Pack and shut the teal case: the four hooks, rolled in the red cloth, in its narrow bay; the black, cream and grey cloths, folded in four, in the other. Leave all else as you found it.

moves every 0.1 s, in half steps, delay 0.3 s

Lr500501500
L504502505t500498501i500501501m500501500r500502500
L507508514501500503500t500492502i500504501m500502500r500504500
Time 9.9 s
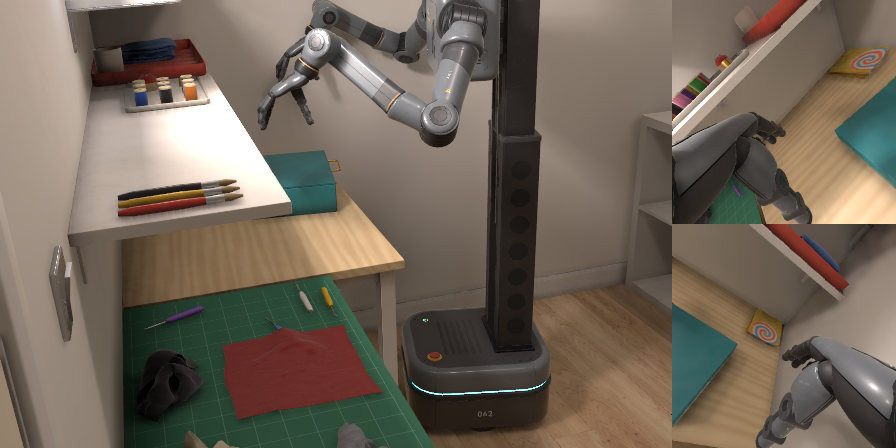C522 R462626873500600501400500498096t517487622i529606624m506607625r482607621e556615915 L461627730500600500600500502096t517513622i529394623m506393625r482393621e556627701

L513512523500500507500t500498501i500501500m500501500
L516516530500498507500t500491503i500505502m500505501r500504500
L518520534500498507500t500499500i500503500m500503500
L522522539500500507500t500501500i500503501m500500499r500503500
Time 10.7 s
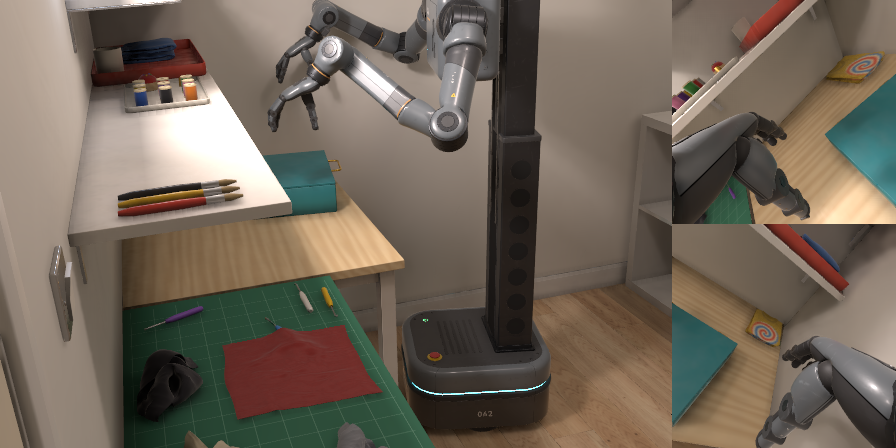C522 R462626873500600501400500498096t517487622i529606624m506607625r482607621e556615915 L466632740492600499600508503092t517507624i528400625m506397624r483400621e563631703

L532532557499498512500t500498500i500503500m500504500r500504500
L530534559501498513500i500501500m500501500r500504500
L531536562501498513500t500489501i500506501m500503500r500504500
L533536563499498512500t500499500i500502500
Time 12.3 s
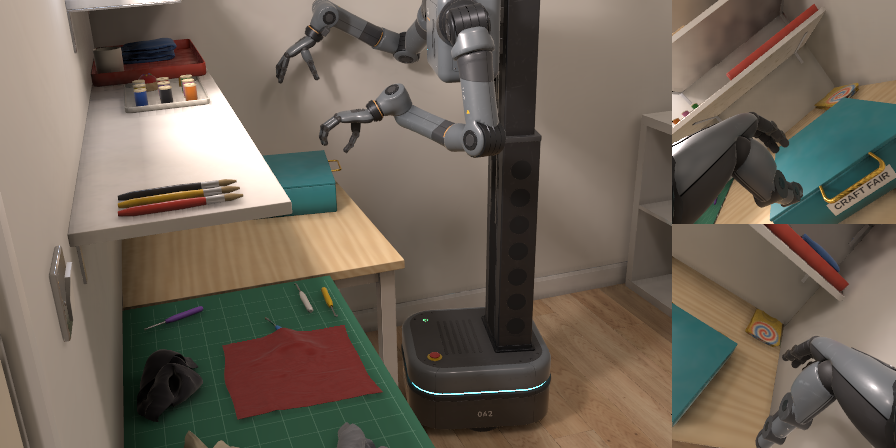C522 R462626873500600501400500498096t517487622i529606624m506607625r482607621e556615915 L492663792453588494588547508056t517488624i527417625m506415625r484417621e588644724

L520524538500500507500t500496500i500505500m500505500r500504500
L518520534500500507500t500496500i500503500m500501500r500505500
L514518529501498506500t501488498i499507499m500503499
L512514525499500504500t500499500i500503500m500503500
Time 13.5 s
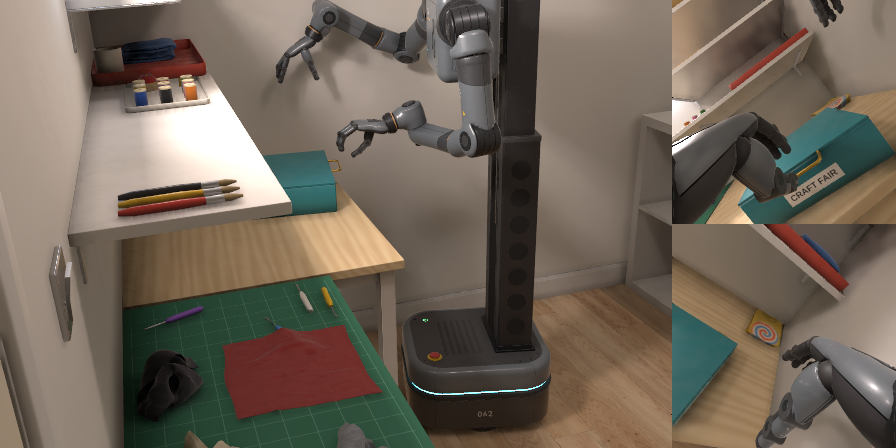C522 R462626873500600501400500498096t517487622i529606624m506607625r482607621e556615915 L500673809443582493581558510033t517477623i526428624m506427624r485426621e587647734

L482526498
L479530498
L479530498
L482526498
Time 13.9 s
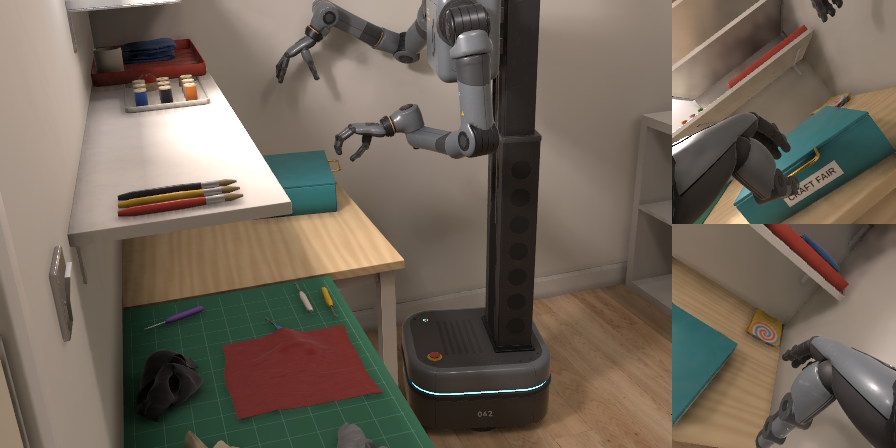C522 R462626873500600501400500498096t517487622i529606624m506607625r482607621e556615915 L498676809443582493581558510036t516479623i526427624m506427624r485426621e586647734

L487522498
L491514499
hold
hold
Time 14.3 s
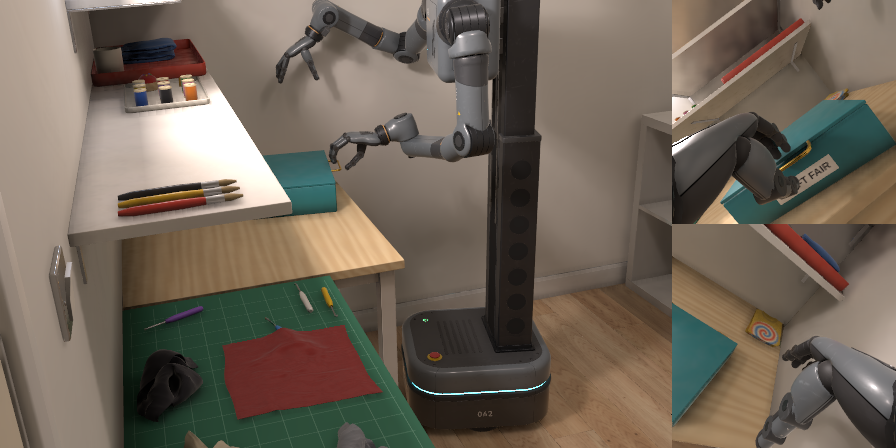C522 R462626873500600501400500498096t517487622i529606624m506607625r482607621e556615915 L493682808443582493581558510036t516479623i526427624m506427624r485426621e583647735

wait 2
Lt500497500i500502500m500503500r500503500
Lt500495500i500504500m500504500r500505500
Lm500504500
Lt500496500i500504500m500504500r500505500
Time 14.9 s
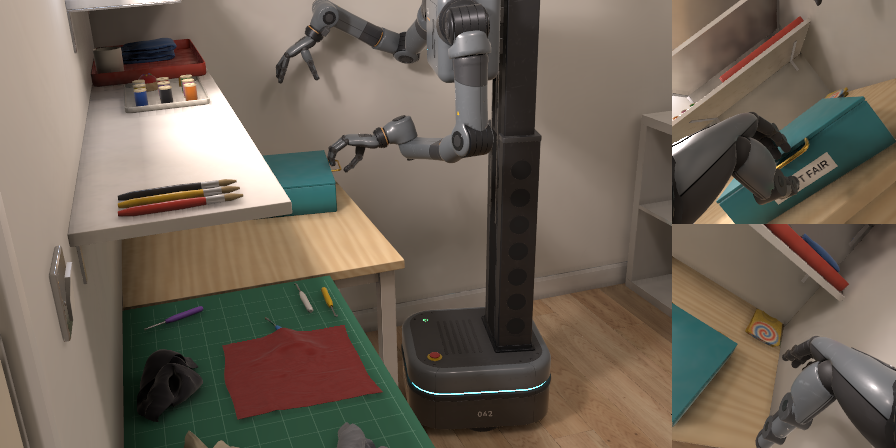C522 R462626873500600501400500498096t517487622i529606624m506607625r482607621e556615915 L493683808443582493581558510036t516479623i526427624m506427624r485426621e582647735

Lt500497500i500504500m500504500r500505500
Lt500497500i500504500m500504500r500505500
Lt500497500i500504500m500504500r500505500
Lt500497500i500504500m500504500r500505500
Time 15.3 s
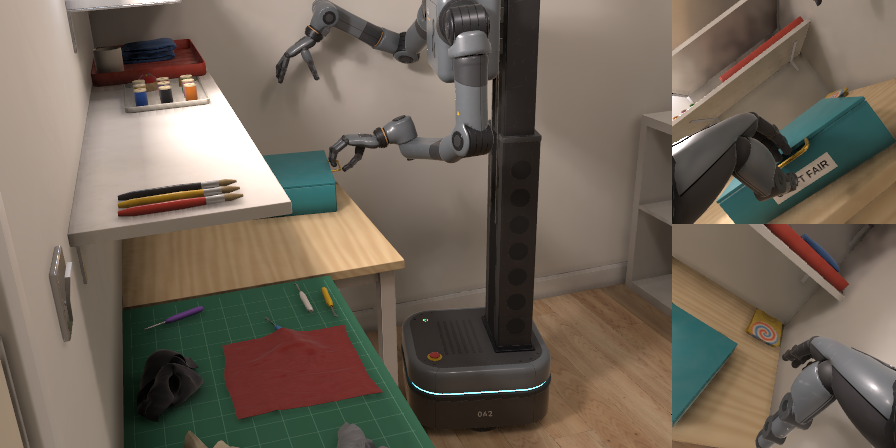C522 R462626873500600501400500498096t517487622i529606624m506607625r482607621e556615915 L493683808443582493581558510026t517474623i525431624m506432624r486432621e582647735

Lt500497500i500504500m500504500r500505500
Lt500497500i500504500m500504500r500505500
Lt500497500i500504500m500504500r500505500
Lt500496500i500504500m500505500r500500499
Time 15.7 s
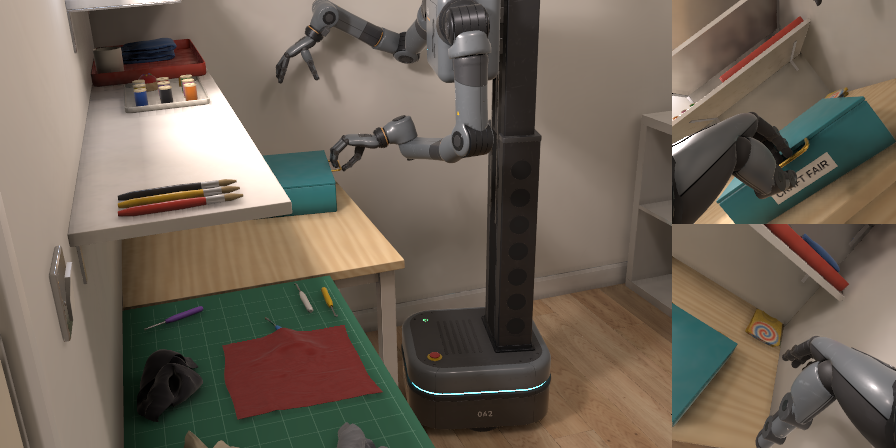C522 R462626873500600501400500498096t517487622i529606624m506607625r482607621e556615915 L493683808443582493581558510018t517470623i525436624m506437624r486439621e583647735

Lt500496500i500504500m500505500r500499499
Lt500496500i500505500m500500501
Lt500496500i500505500m500499500
Lt500496500i500499500
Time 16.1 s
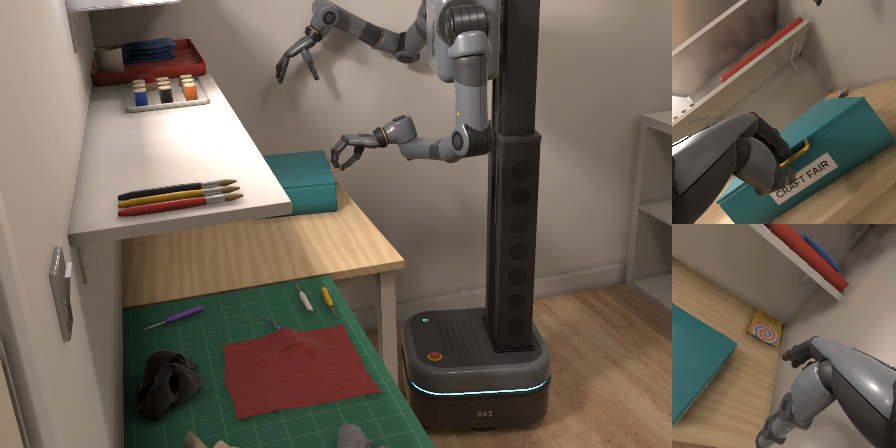C522 R462626873500600501400500498096t517487622i529606624m506607625r482607621e556615915 L492683808443582493581558510009t517467623i525441625m506442625r486441621e582647735

Lt500496500i500499499
Lt500496500
Lt500496500
Lt501497499i500504499m500502499
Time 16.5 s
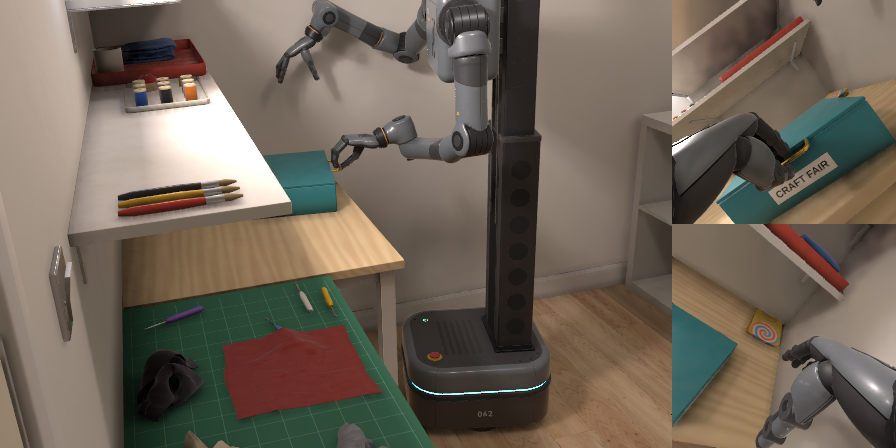C522 R462626873500600501400500498096t517487622i529606624m506607625r482607621e556615915 L492683808443582493581558510004t517462623i524442625m506441625r486440621e582647735

Lt501493497i499507498m500504498r500501500
Lt501489495i499509497m500505498
Lr500502500
L502496501r500502499
L502488501
L503478499499500502500t502491497r500502499
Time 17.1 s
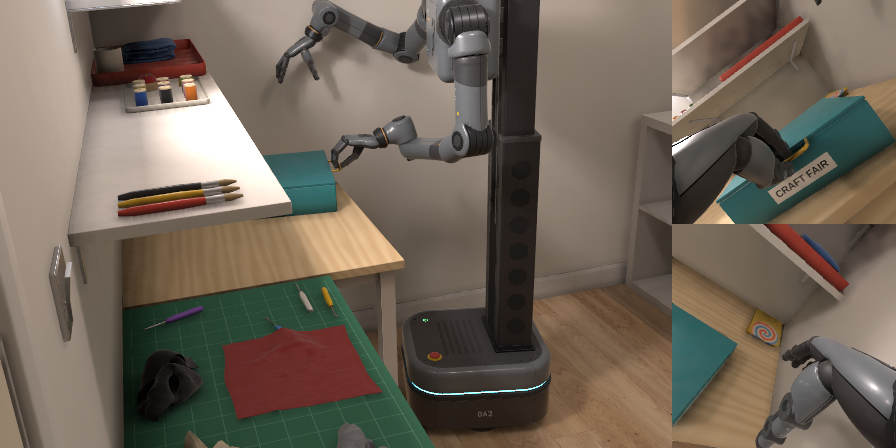C522 R462626873500600501400500498096t517487622i529606624m506607625r482607621e556615915 L492684808443582493581557510000t517459623i524443624m506442624r486440621e582647735

L501468498499500504500
L500460500
L498454499499500504500
L496450499499500504500
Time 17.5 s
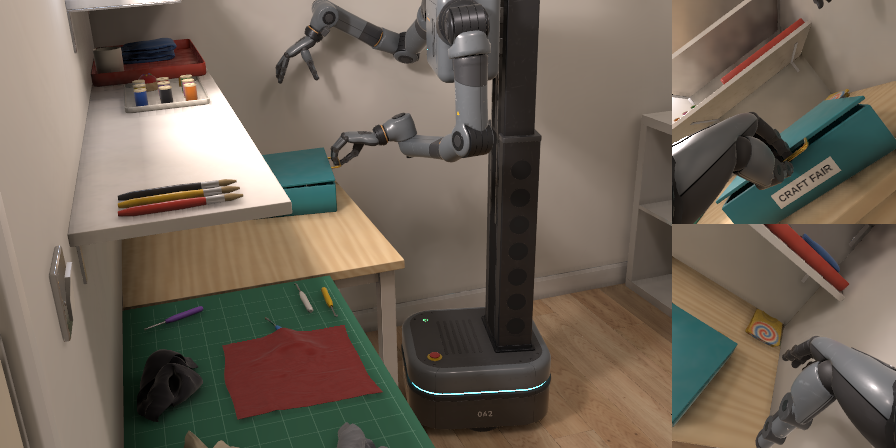C522 R462626873500600501400500498096t517487622i529606624m506607625r482607621e556615915 L492681808442581493581558509000t517458622i524444624m506443624r486440620e583647735

L494448498499500504500e492500497
L491448499500500507500
L489448498
L488450497499498504500
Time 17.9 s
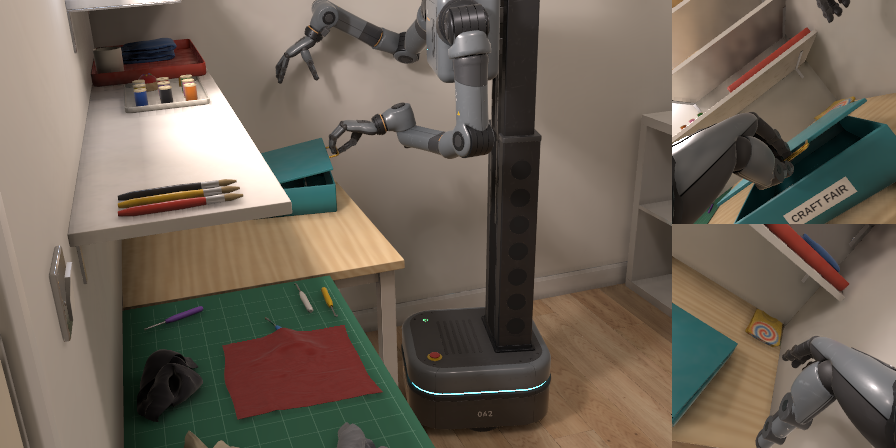C522 R462626873500600501400500498096t517487622i529606624m506607625r482607621e556615915 L491671808440580493579560509000t517458622i524444624m506443624r486440620e583647735

L488456497499498504500
L489460498499500504500
L491468499499500504500
L494474498499500504500
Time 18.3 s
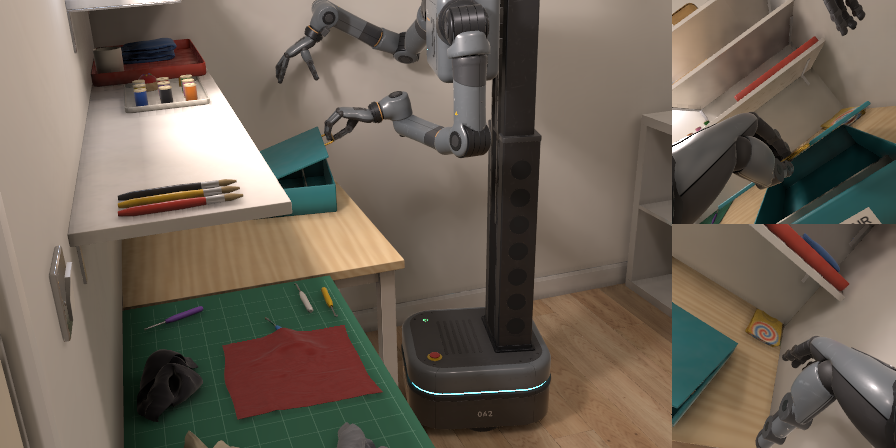C522 R462626873500600501400500498096t517487622i529606624m506607625r482607621e556615915 L488660808437577493577563509000t517458622i524444624m506443624r486440620e581647735

hold
hold
L503494499
L498488499
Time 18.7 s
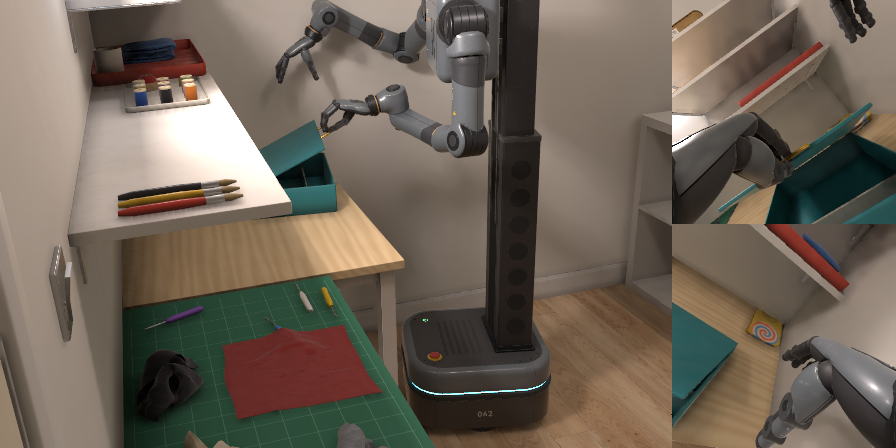C522 R462626873500600501400500498096t517487622i529606624m506607625r482607621e556615915 L485654808435576493575565509000t517458622i524444624m506443624r486440620e579647736

L494480498501500503500
L491474499
L488470497499498504500
L485464497498498506500
